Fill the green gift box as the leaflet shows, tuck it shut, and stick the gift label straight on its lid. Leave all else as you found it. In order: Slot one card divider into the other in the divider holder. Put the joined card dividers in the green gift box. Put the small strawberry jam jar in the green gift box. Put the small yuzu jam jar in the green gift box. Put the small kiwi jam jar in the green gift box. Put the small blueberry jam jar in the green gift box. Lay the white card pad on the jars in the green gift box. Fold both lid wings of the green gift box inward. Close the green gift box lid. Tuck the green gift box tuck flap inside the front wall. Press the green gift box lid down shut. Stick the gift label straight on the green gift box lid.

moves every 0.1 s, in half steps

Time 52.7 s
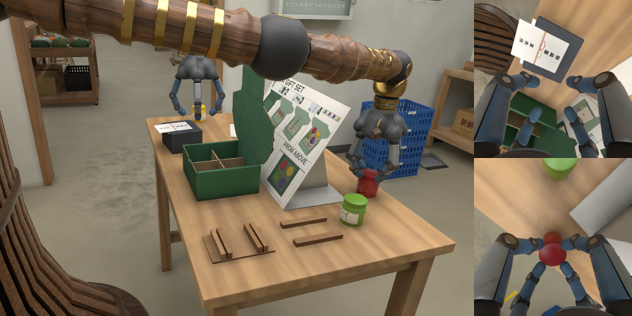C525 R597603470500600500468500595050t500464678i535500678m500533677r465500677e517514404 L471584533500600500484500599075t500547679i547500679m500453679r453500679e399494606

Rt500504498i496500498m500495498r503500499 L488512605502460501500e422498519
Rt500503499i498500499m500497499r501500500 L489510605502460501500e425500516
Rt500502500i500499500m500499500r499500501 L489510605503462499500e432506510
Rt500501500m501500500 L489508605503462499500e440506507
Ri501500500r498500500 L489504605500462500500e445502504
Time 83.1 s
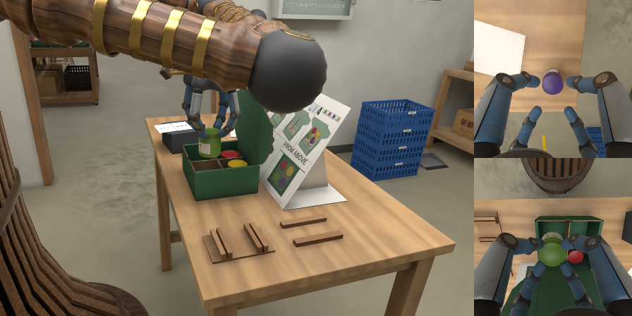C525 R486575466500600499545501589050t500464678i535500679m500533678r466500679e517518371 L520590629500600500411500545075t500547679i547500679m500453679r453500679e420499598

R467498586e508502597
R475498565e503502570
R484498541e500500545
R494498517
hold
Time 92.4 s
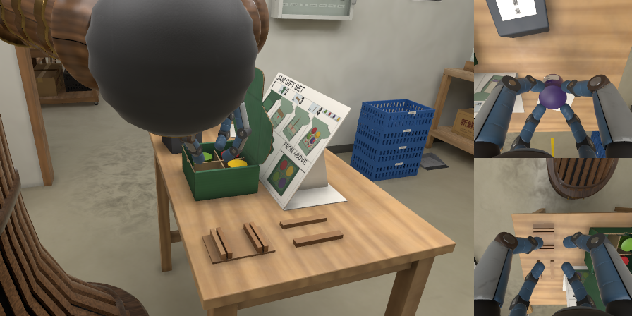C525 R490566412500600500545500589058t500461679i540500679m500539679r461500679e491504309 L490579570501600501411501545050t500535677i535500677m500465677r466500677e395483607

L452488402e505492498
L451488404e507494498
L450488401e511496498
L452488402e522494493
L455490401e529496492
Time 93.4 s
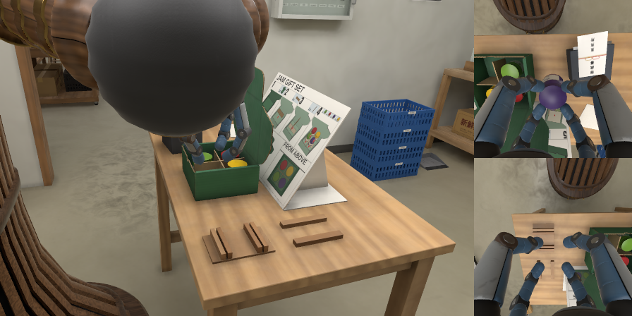C525 R490566412500600499545500589058t500461679i540500679m500539679r461500679e491504309 L473575513500600500411500545050t500535677i535500677m500465677r466500677e415480600

L517496395i489499496m501510496e600514446
L521498395e602514436
L525498396e597514432
L525496396e593512426
L524496398498498499500e586512422
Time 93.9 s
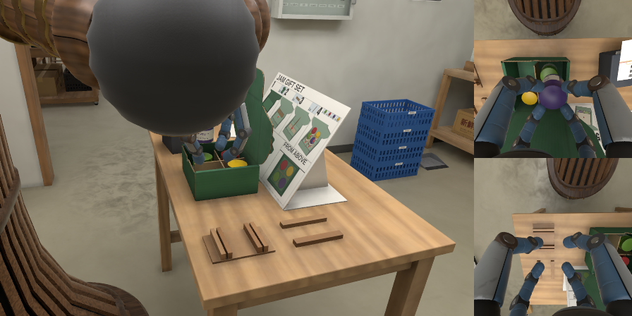C525 R490566412500600500545500589058t500461679i540500679m500539679r461500679e491504309 L481575484500600500411500545050t500535677i535500677m500465677r466500677e443483582

L523498402e574510424
L521498412
L515496433
R497498503 L509496459
L503498482
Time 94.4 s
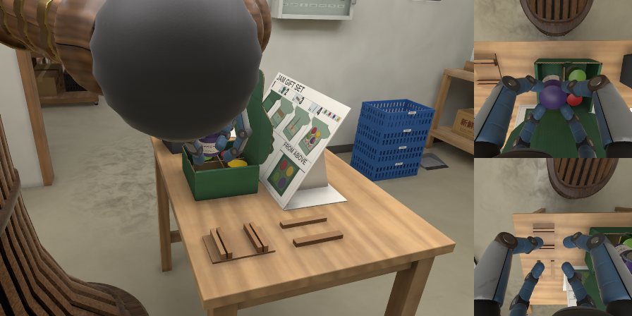C525 R490566412500600500545500589058t500461679i540500679m500539679r461500679e491504309 L486575465500600500410500544050t500535677i535500677m500465677r466500677e459485564

hold
hold
hold
hold
hold
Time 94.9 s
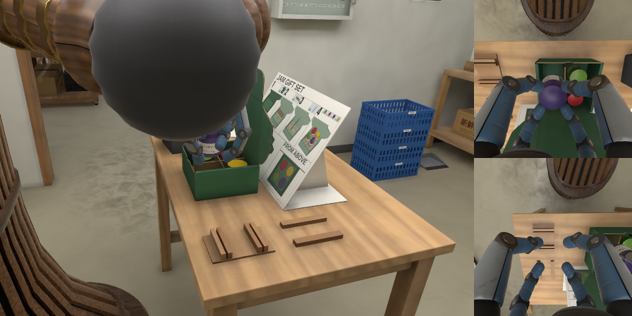C525 R490566412500600500545500589058t500461679i540500679m500539679r461500679e491504309 L486575465500600500410500545050t500535677i535500677m500465677r466500677e459486564

L497498503
hold
L497498503
hold
hold
L497514501
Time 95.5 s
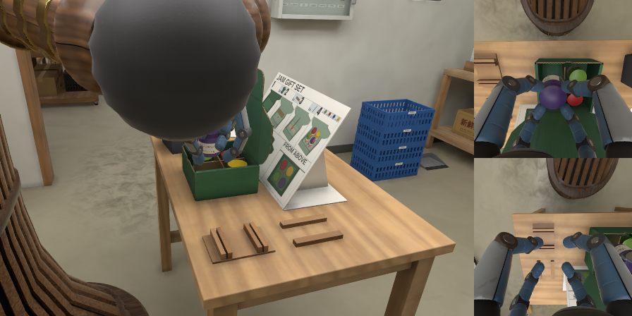C525 R490566412500600500545500589058t500461679i540500679m500539679r461500679e491504309 L486575465500600500410500545050t500535677i535500677m500465677r466500677e459486564

L497532501502500501500
L495548502
L497554503e505534493
L495550507e501530503
L495542513e495524507
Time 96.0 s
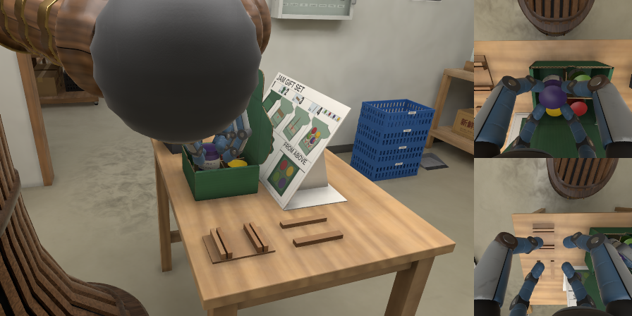C525 R490566412500600500545500589058t500461679i540500679m500539679r461500679e491505309 L486587465499600501411499545050t500535677i535500677m500465677r466500677e460494563

L495540513e495522507
L496542509i488499495r508500497e497530503
L499536502e501524496
L497532497
L497526497
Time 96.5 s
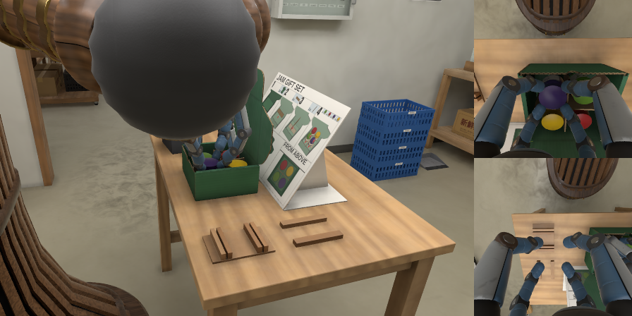C525 R490566412500600500545500589058t500461679i540500679m500539679r461500679e491504309 L485600467499600501411499545050t500535677i535500677m500465677r466500677e460500563

L498518499
hold
L497502501t500495498i492499497m501508497r507500498
Lt500498499i497500499m500503499r502500499
Lt500501500i501500500m500499500r499500500
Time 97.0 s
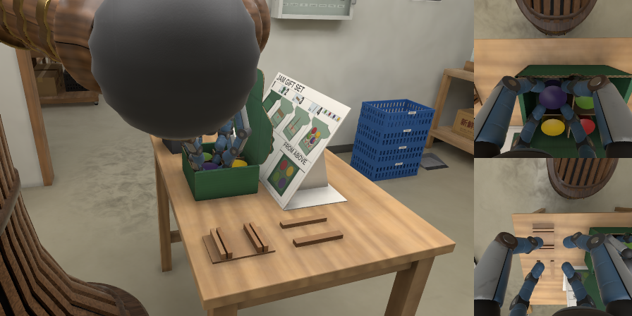C525 R490566412500600500545500589058t500461679i540500679m500539679r461500679e491504309 L485602467499600500411500545051t500535677i535500677m499465677r465500677e460502563

Lt500501500i502500500m500499500
hold
hold
hold
L496486500t500502500i503500500m501498500r498500500
L496470500i504500501m501497500
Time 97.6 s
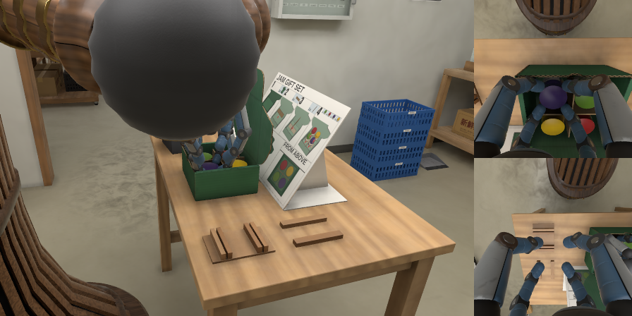C525 R490566412500600500545500589058t500461679i540500679m500539679r461500679e491504309 L485601467499600500410500545054t500537677i536500677m499464678r463500678e460502564

L495454509t500508500i511500501m501491500r492500500
L492446521t500508501i509500501m500491501r492500501e488460519
L485442544501502498500r492500501
L478446569501502496500t500503501m500496501
L474464589503500493500e437464570
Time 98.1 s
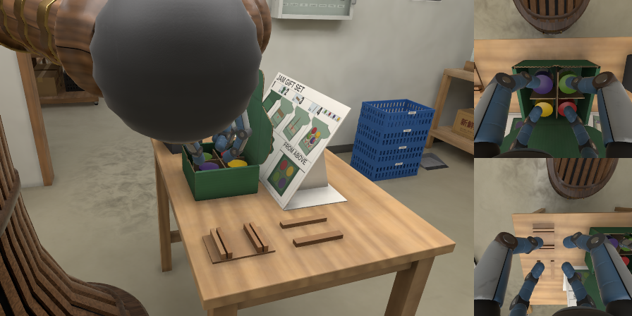C525 R490566412500600500545500589058t500461679i540500679m500539679r461500679e491505309 L483587476502600501411501545072t500546678i546500678m500454678r454500678e453491573

L472484601504498491500i501500500e424472576
L471492604503500493500t500501500m500499500e416478573
L471494603503500493500e411474569
L472494601504500491500
L471494603505500491500
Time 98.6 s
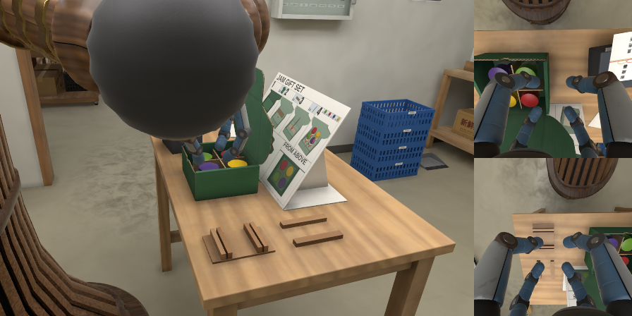C525 R490566412500600500545500589058t500461679i540500679m500539679r461500679e491504309 L476584504511599503411508545075t500547679i547500678m500453679r453500678e428483593

L473492603504498491500e394476553
L477494605504498489500e390476548
L488496605505500487500e393480538
L499498603506500485500e398486531
L514500604507500481500e408494522
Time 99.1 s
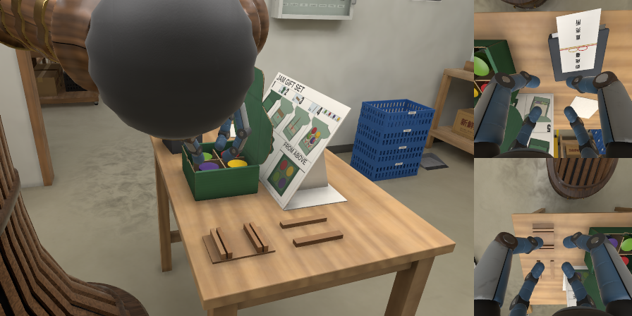C525 R490566412500600500545500589058t500461679i540500679m500539679r461500679e491504309 L472583531521598507412515545075t500547679i547500678m500453679r453500678e397478606

L525502602508498479500e421500517
L534504595508498479500
L542504591509500478500
L550506588509500476500
L555510585509498476500
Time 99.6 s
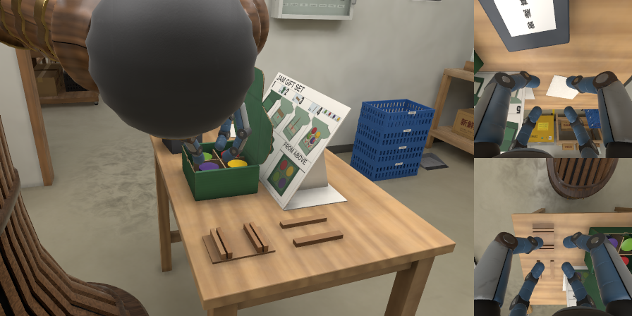C525 R490566412500600500545500589058t500461679i540500679m500539679r461500679e491504309 L483584561541590514417530547075t500547679i547500678m500453679r453500678e377481609

L565516576507498477500e488544504
L573522567506500479500
L580528554506500483500
Re501502503 L584534543506500485500e541560499
L585534535506498485500e545560496
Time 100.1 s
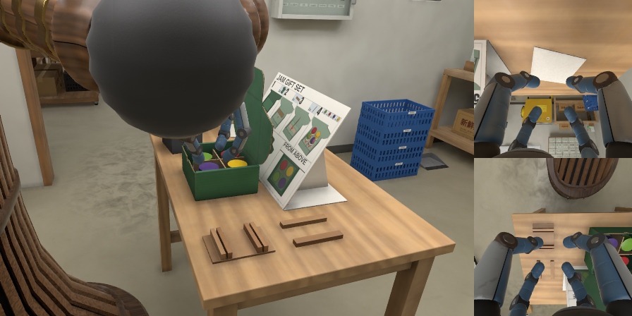C525 R490566412500600500545500589058t500461679i540500679m500539679r461500679e491504309 L504591580555581519423541549075t500547679i547500678m500453679r453500678e379494610

L578532530505498487500e548554493
L559524520504500491500e537542493
L539514511503500493500
L518504503
L505500498
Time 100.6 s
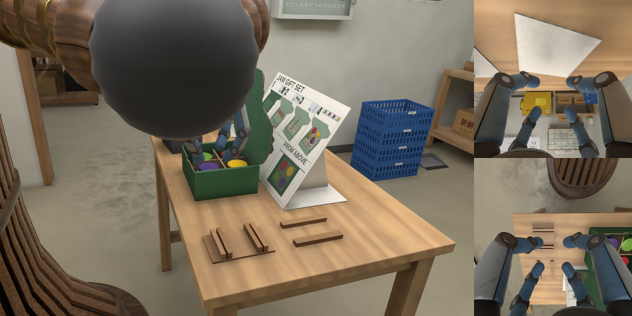C525 R490566412500600500545500589058t500461679i540500679m500539679r461500679e491505309 L518597586561577522426545550075t500547679i547500678m500453679r453500678e387503609

hold
hold
hold
hold
L499498497
L500496496
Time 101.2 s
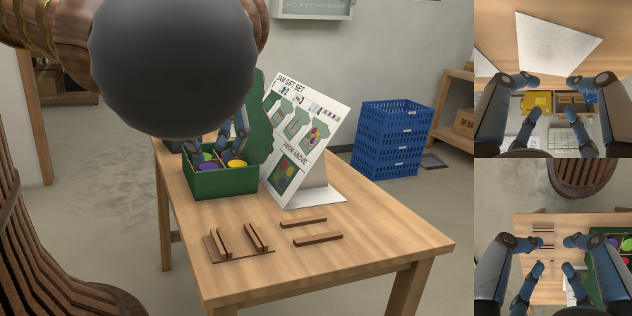C525 R490566412500600500545500589058t500461679i540500679m500539679r461500679e491505309 L519597586561576522426545550075t500547679i547500678m500453679r453500678e387503609

hold
L499498497
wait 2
L500498500
B499500500
L502498501 B498500500
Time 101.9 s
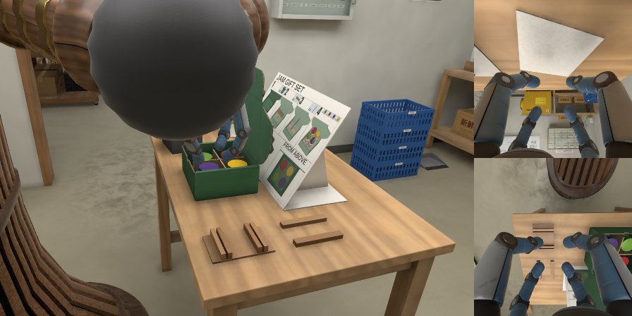C525 R490566412500600500545500589058t500461679i540500679m500539679r461500679e491505309 L519597585561576522426545550075t500547679i547500678m500453679r453500678e387503608

L504498501 B497500500
L506498500 B496500500
L508498501 B495501500
L510498502 B494501499
L511498504 B493501499
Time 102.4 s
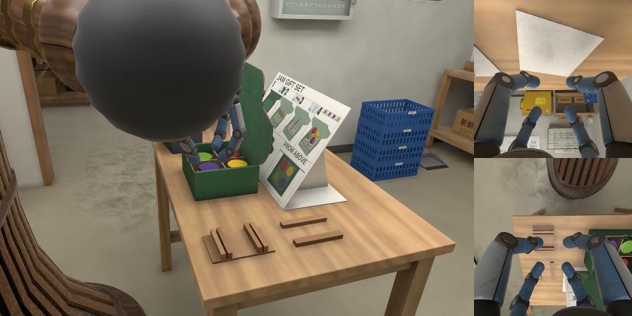C525 R488566412500600500545500589058t500461679i540500679m500539679r461500679e488505308 L519597585561576522426545550075t500547679i547500678m500453679r453500678e387503608

L512498502 B492500500
L514496503 B491500500
L516496504 B490501499
L518498505 B489501499
L519500505 B488501499
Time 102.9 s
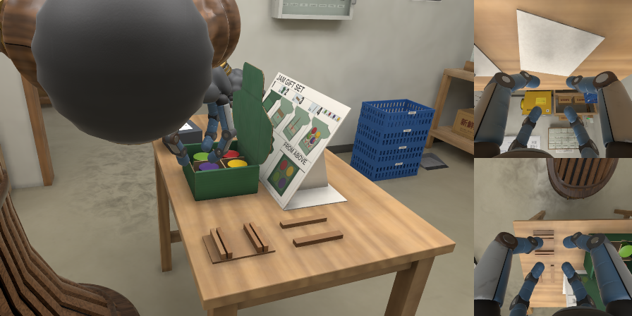C525 R483566410500600500545500589058t500461679i540500679m500539679r461500679e483505306 L519597585561576522426545550075t500547679i547500678m500453679r453500678e386503605

L521498506e528494494 B488501500
L521496506 B488501500
L523498507 B487501499
L526498506 B486501499
L525498507 B485502499
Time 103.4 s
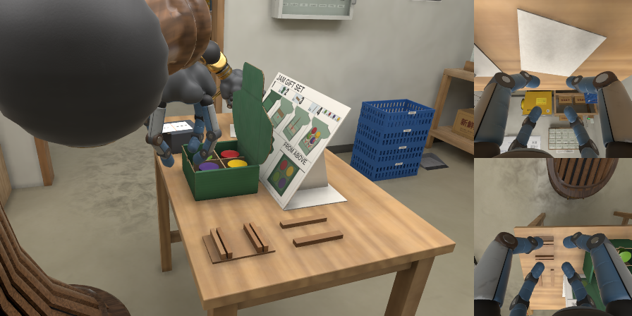C525 R476566408500600500545500589058t500461679i540500679m500539679r461500679e476505304 L520597585561576521426545550075t500547679i547500678m500453679r453500678e385503602

L525496507 B485502499
L525496507 B484501499
L527498508500498500500 B484501499
L528498506 B484501499
L529496507e535498488 B484501499
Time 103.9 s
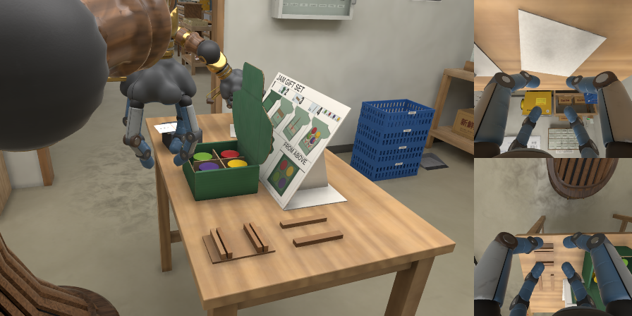C525 R467566405500600500546500589058t500461679i540500679m500539679r461500679e467505302 L519597585561577521426545550075t500547679i547500678m500453679r453500678e384503598

L529498509e530498488 B483502500
L529498507e528502487 B483502499
L528498511e528500487 B483501499
L529496509e531502486 B484501499
L529496507e527502487 B484502499
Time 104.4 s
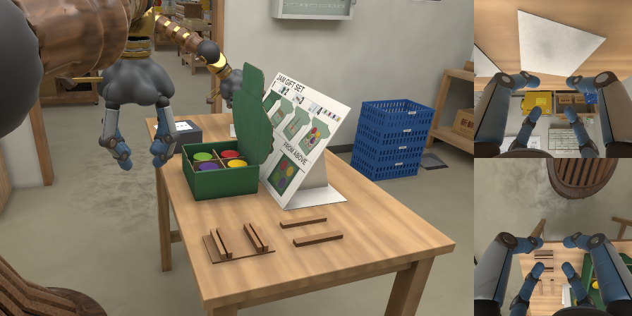C525 R457566402500600500546500589058t500461679i540500679m500539679r461500679e457505299 L519597585561577521426545550075t500547679i547500678m500453679r453500678e383502592

L529498507e529502486 B484502499
L526500510e529504486 B484501499
L525496507e532504484 B484501499
L526496506e527504485 B484501499
L525496507e530504484 B485501499
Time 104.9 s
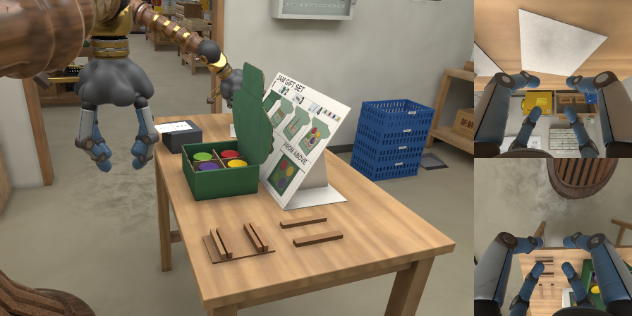C525 R449566400500600500546500589058t500461679i540500679m500539679r461500679e448505296 L520597584561577521426545550075t500547679i547500678m500453679r453500678e382502587

L525498507 B485501500
L525498507 B486502500
L521498506501498498500 B487501499
L521496506 B487501499
L519498505 B488501500
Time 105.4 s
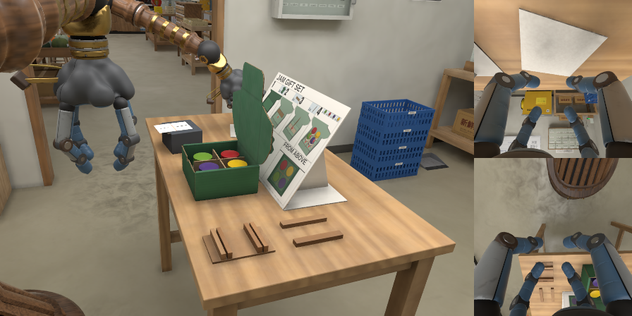C525 R441566398500600500546500589058t500461679i540500679m500539679r461500679e440505294 L520597584561576522426545550075t500547679i547500678m500453679r453500678e380503581

L518496505 B489501499
L518498505500500500500 B489501499
L518500505 B490501499
L513498505e518502486 B491501500
L512498502e518498486 B492501500
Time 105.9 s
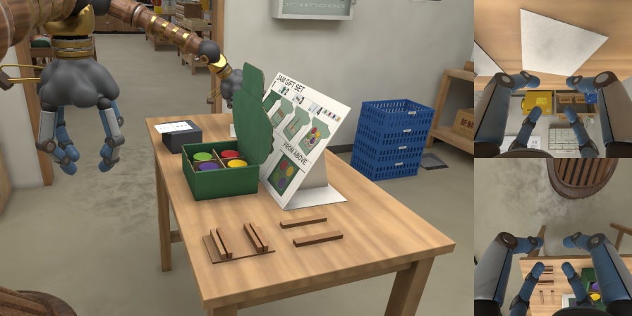C525 R435566396500600500547500588058t500461679i540500679m500539679r461500679e434505293 L520597584561576521426545550075t500547679i547500678m500453679r453500678e379504577

L511498504e516506487 B493500500
L508496501e515508489 B494500499
L506498500 B495500499
L506496500 B496501500
L504498501 B497501500
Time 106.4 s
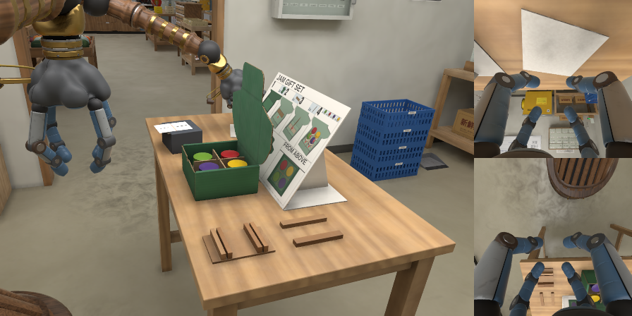C525 R432566395500600500547500588058t500461679i540500679m500539679r461500679e431505292 L520597584561576521426545550075t500547679i547500678m500453679r453500678e379505574

hold
hold
hold
L498498499
hold
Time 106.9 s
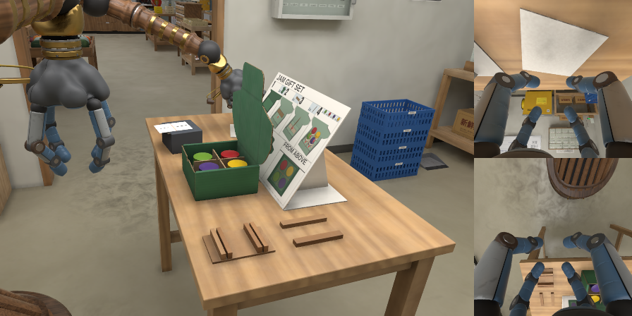C525 R432566395500600500547500588058t500461679i540500679m500539679r461500679e430505292 L520597584561576521426545550075t500547679i547500678m500453679r453500678e379505574

hold
L501514503500514500500t500505500i505500500m500495500r495500500
L506532507499526502500t500508500i508500500m500492500r492500500
L508540507498528499500
L507538505498526499500t500503500
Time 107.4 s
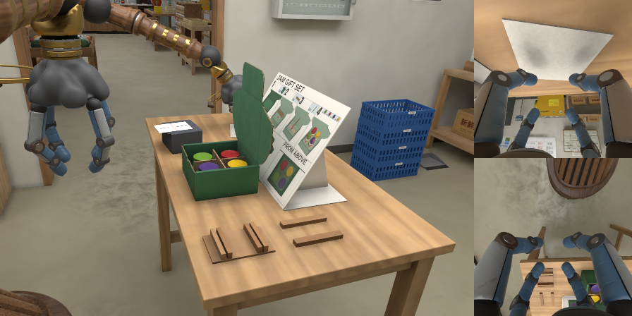C525 R432566395500600500547500588058t500461679i540500679m500539679r461500679e430505292 L522603585563577511434545560088t500554679i553500678m500447679r447500678e379510573

L500536504498516499500
L498526499
L497514497e509512488
hold
hold
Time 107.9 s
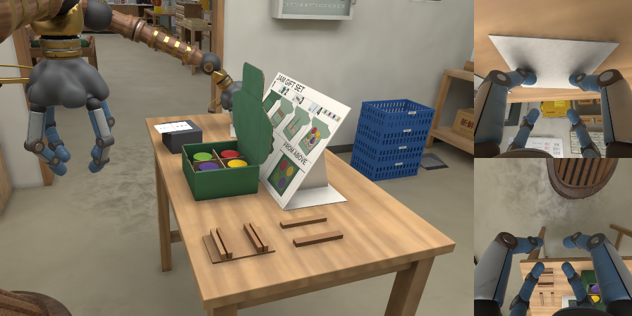C525 R432566395500600500547500588058t500461679i540500679m500539679r461500679e430505292 L522610585564577506439546565089t500554678i555500678m500445679r446500678e380516571

hold
hold
Lt500502501
hold
L498502499
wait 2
L498504499t500503501
hold
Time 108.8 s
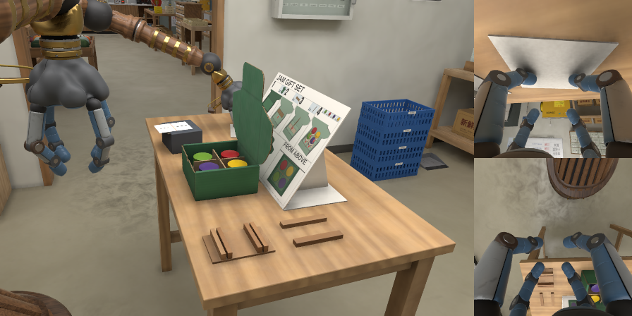C525 R432566395500600500547500588058t500461679i540500679m500539679r461500679e430505292 L522610585564577507439545565088t500553679i555500678m500445679r446500678e380516571

L489502500t500504501
L476502501t500505501
L461504506501498498500
L450502508500496500500t500506501
L445502509498496499500t500507501
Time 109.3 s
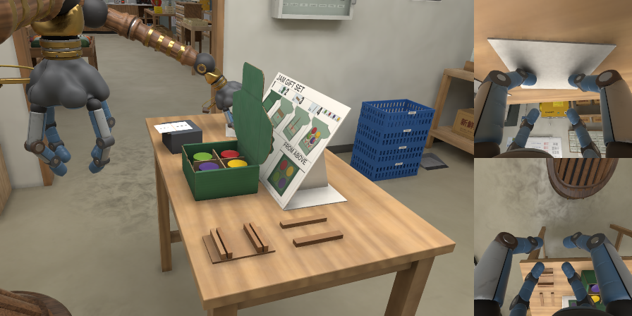C525 R432566395500600500547500588058t500461679i540500679m500539679r461500679e430505292 L515610587564577508438545564088t500553678i554500678m500445679r446500678e374514576

L445504509498496499500i500500501
L445504509497496501500t500507501
L445506509497496501500
L445506509
L443506508499496502500t500507502
